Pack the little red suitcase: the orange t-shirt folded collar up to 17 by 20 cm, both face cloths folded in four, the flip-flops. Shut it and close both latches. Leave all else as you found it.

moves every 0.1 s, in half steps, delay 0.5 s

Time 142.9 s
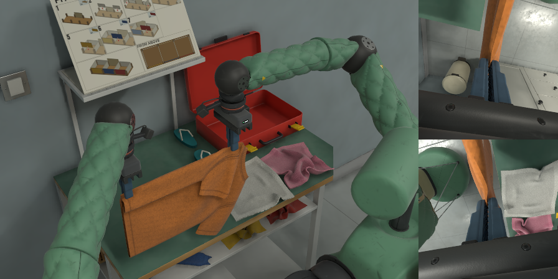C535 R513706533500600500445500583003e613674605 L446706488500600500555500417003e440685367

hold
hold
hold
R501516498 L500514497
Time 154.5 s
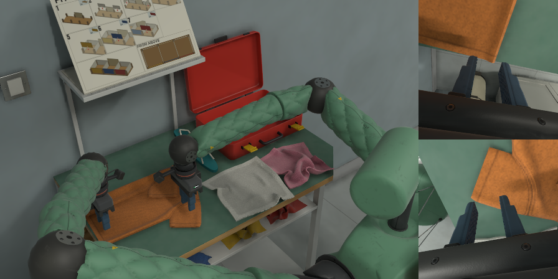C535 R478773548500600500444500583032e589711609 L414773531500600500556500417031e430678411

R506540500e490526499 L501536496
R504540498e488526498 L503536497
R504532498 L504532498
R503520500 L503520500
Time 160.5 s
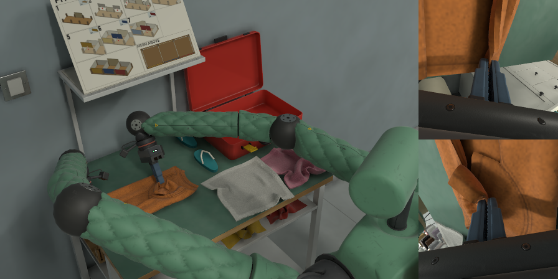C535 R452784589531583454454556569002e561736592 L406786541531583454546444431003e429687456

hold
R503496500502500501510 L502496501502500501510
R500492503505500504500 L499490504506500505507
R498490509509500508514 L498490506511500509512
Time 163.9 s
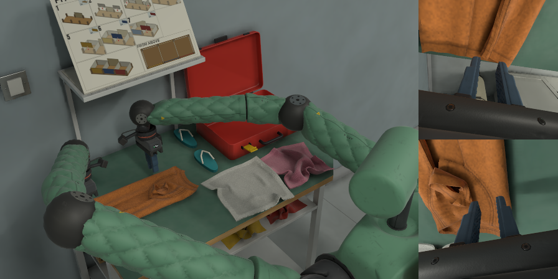C535 R446775599508599489445513582023e569720598 L400777550507599489555487418023e429680440

R576480454506500505500 L513476454506500505500
R581486451505500504503 L514482449506500505503
R572490456504500501500 L515488455506500502500
R558494465504500501500 L511492465504500501500
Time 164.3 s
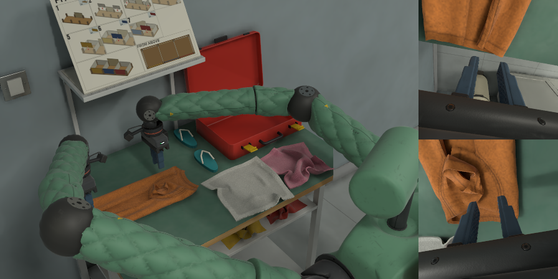C535 R452769596504600494444507583027e576714602 L400770546504600494555493417027e430677433

R532498480 L508496481
hold
hold
hold
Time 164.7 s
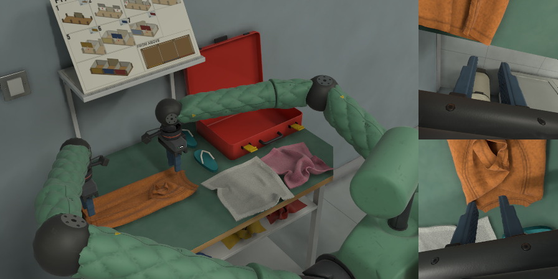C535 R468765586501600499444501583030e591710609 L403765537501600499555499417030e430676419

hold
hold
hold
R503496497
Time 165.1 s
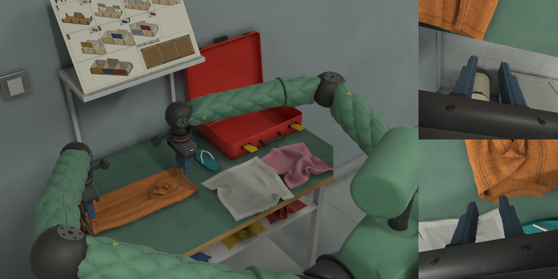C535 R473765583500600501444499583030e597708612 L404765534500600500555500417030e430677413

L503496500
hold
R503496500
hold
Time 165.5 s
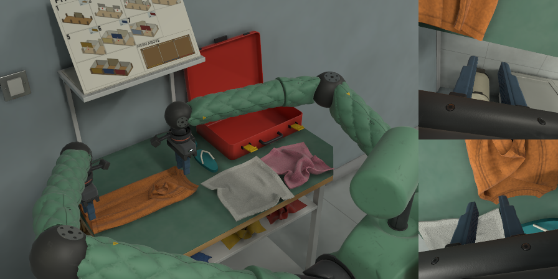C535 R473765583500600501444500583030e597708612 L404765534500600500555500417030e430677413

R496498502500500500503
R481502504
R461508506500500500506
R445516509
R443524509500500500504
R447530510
R459532508500500503504
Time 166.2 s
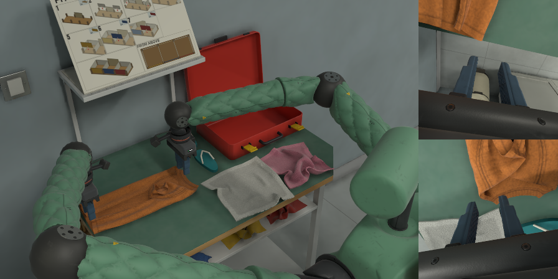C535 R473765583500600501444500583030e596708612 L404765534500600500555500417030e430677413

R469536505
R477540502
R482548500
R487550500
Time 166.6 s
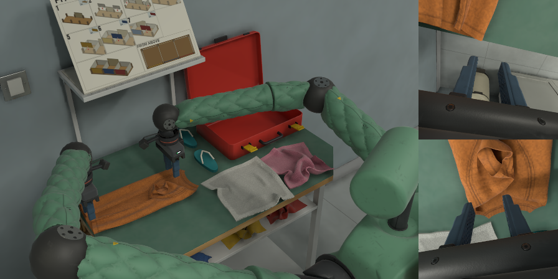C535 R461769585501600500444501583040e584712606 L404765534500600500555500417030e430677413

R494544500
R500524500
hold
hold
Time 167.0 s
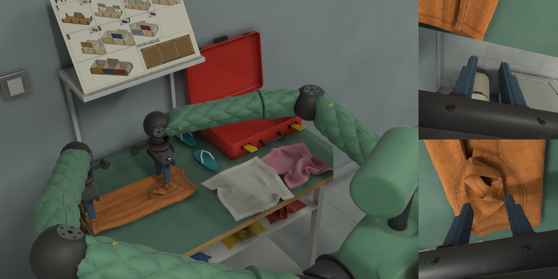C535 R454778586500600500444500583044e579718604 L404765534500600500555500417030e430677413

hold
R501498498
hold
hold
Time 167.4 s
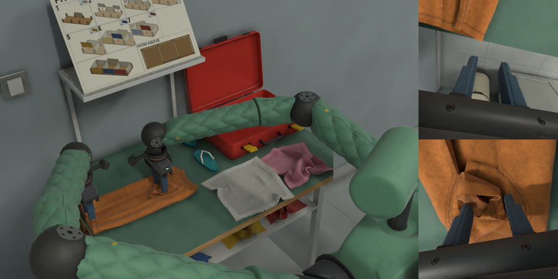C535 R452786586500600500444500583044e578721604 L404765534500600500555500417030e430677413

R503498500
hold
hold
hold
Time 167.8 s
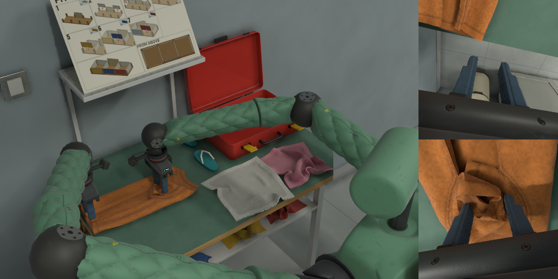C535 R452786586500600500444500583044e578721604 L404765534500600500555500417030e430677413

R501498498500500500489
Re485504490
R503496500
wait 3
R503498500500500500490
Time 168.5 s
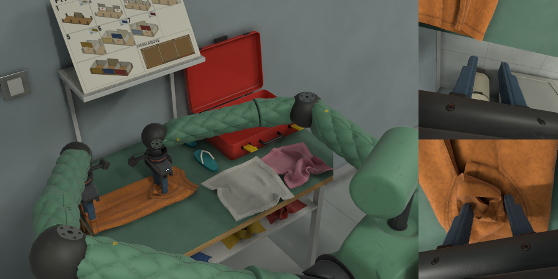C535 R452787586500600500444500583044e578722604 L404765534500600500555500417030e430677413

hold
R501496498500500500497
hold
hold
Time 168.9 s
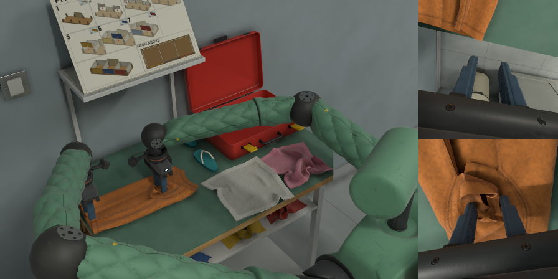C535 R452786586500600500444500583033e578720604 L404765534500600500555500417030e430677413

hold
R504498498500500500490
hold
hold
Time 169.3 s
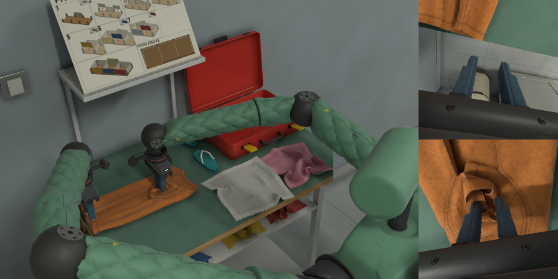C535 R452787586500600500444500583020e578721604 L404765534500600500555500417030e430677413

hold
R503496500500500500495
R503496500500500500495
hold
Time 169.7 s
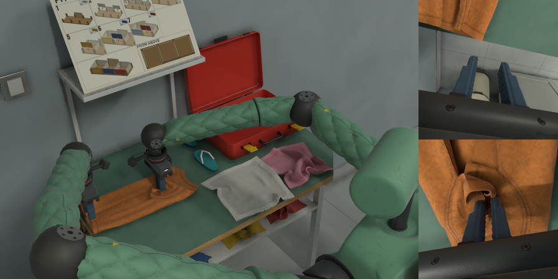C535 R452787586501600500444500583010e578721604 L404765534500600500555500417030e430677413

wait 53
R503496500
hold
hold
hold
R504486501496500499500
R504476501491500495500
R502470504485500490500
R499470507480500486500
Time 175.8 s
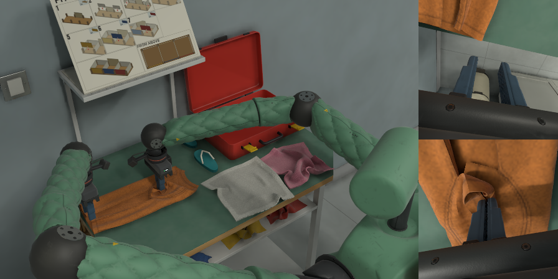C535 R452787586501600500444500583002e578720604 L404765534500600500555500417030e430677413

R497480513475500484500
R493492518471500481500
R490498518471500481500
R489498519471500481500
R490504518471500481500
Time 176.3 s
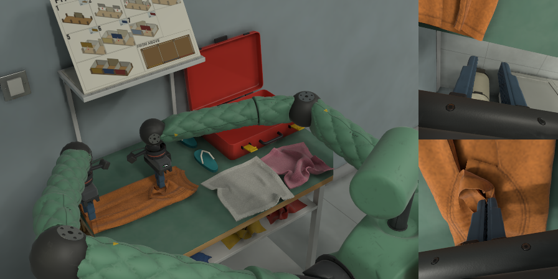C535 R452783587504600494444507583002e577721603 L404765534500600500555500417030e430677413

R493510515471500481500
R495514512477500483500
R499514507483500489500
R503506503491500495500
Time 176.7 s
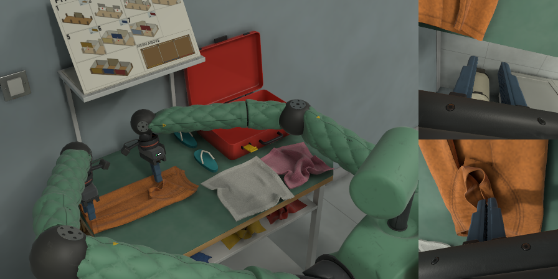C535 R450781590517595475447530579002e569726598 L404765534500600500555500417030e430677413

hold
hold
hold
hold
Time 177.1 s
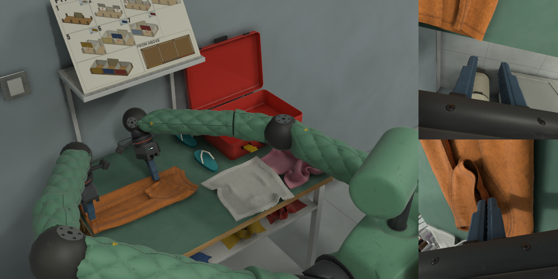C535 R448783594529586457453552571002e556733588 L404765534500600500555500417030e430677413

hold
R503498497
hold
hold
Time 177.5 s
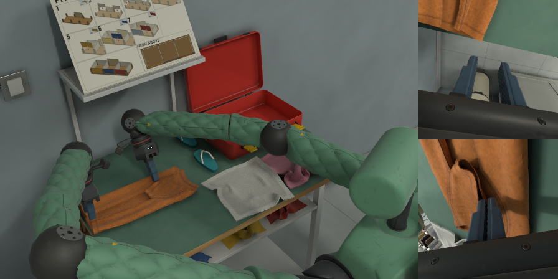C535 R448784594531583453454556569002e554735585 L404765534500600500555500417030e430677413

hold
hold
hold
R503500503
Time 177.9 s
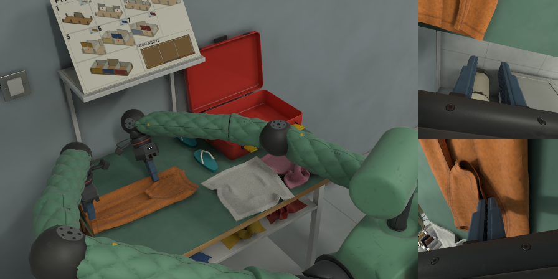C535 R447784594531583454454556569002e553735585 L404765534500600500555500417030e430677413

R499502507
R500502506
hold
hold
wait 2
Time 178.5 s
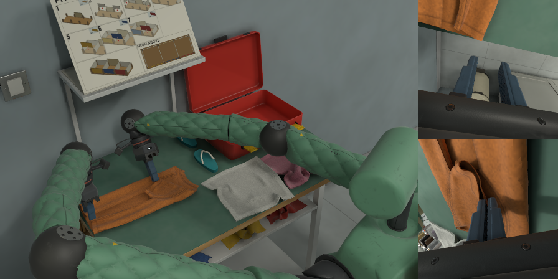C535 R447785595531583454454556569002e552735583 L404765534500600500555500417030e430677413

R504494498502500501509
R502492501503500503512
R502490504506500502500
R500488506509500505500
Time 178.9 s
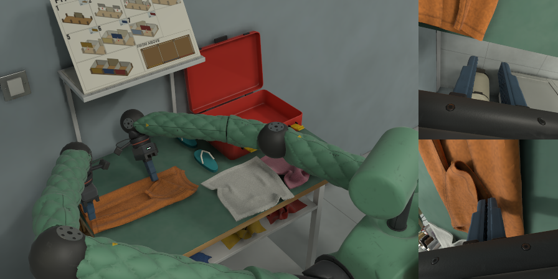C535 R447785596531583454454556569002e552736583 L404765534500600500555500417030e430677413

R498484509510500506500
R497484510509500508500
R499488504506500505500
R504494501503500503503
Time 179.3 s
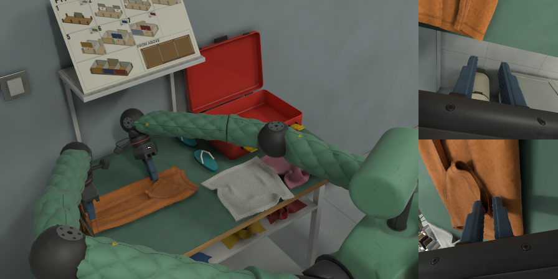C535 R446784596530584456453554570014e552734583 L404765534500600500555500417030e430677413

hold
hold
hold
hold
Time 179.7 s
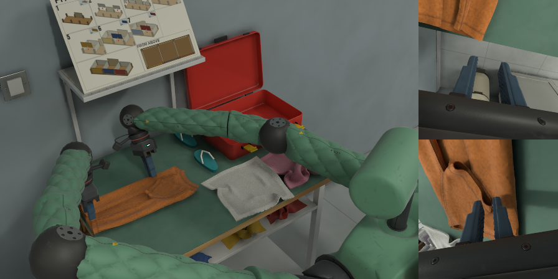C535 R445782598527588461451548573014e553732584 L404765534500600500555500417030e430677413

hold
hold
hold
R507496498
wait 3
R500486503506500505500
R497472510513500509503
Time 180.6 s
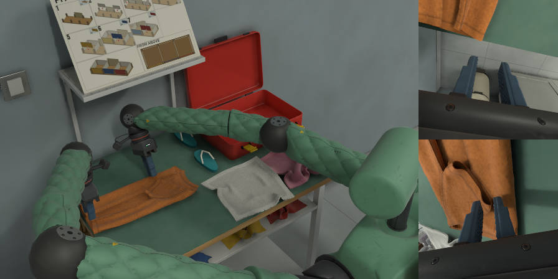C535 R445782598526588461451547573017e554731585 L404765534500600500555500417030e430677413

R498458514521500512500
R504452511524500515504 L504494498
R525448505523500517500
R546452495518500513504
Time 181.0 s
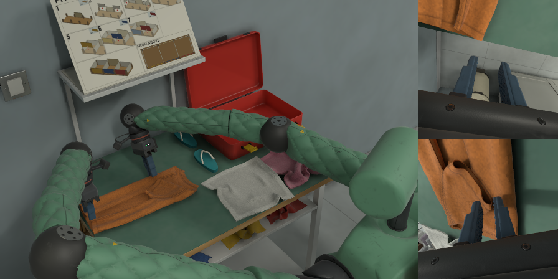C535 R445782598526588461451547574017e554731585 L404765534500600500555500417030e430677413

R574458490515500510500
R592460484515500510503
R606462483514500512500e606464564
R606468483512500510500
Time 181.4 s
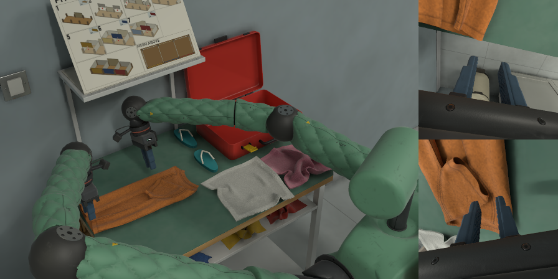C535 R444774601517595475447530579022e559724589 L404765534500600500555500417030e430677413

R604474489510500506500
R595480494507500504500
R592484499505500504500
R591486501503500503500
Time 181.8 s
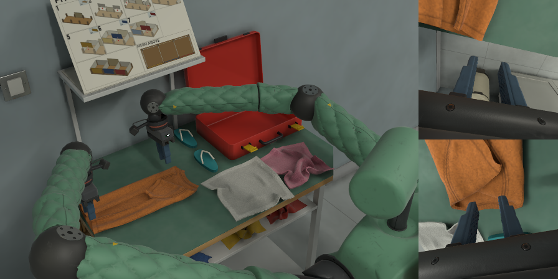C535 R462765598508599488445514582029e585712607 L404765534500600500555500417030e430677413

R595484505502500501500
R595484505502500501500
R599488507503500503500e581496519
R597490509504500501500
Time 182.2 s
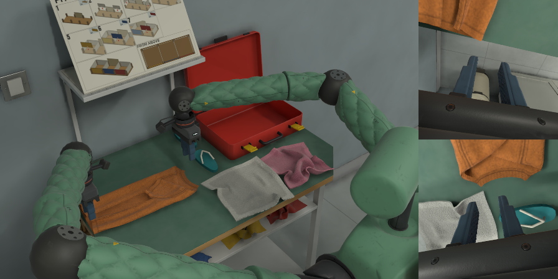C535 R482761597504600495444506583029e606707616 L404765534500600500555500417030e430677413

R596490513
R595492515502500501500
R578496513503500503500
R559496511
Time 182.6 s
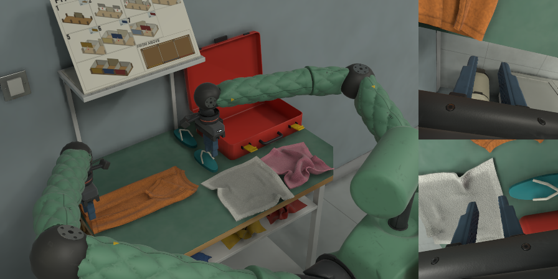C535 R499759598502600497444504583029e621706620 L404765534500600500555500417030e430677413

R530496505
hold
hold
R503498500
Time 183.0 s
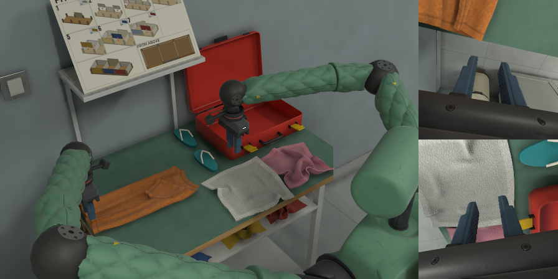C535 R518757601500600500444501583029e641705623 L404765534500600500555500417030e430677413

hold
hold
hold
L501496498
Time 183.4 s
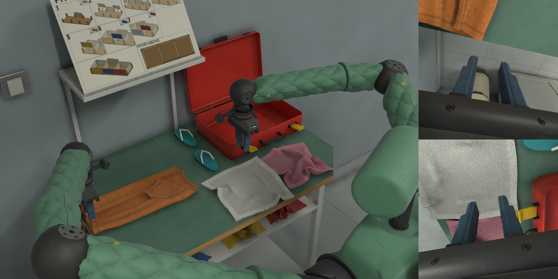C535 R523757602500600500444500583029e648705623 L404765534501600500555500417030e430677413

L500494494500498500500
L498492493
L498490490500496503500e502494513
L495490488500496503500e502494510
L493488486500494503500e502496507
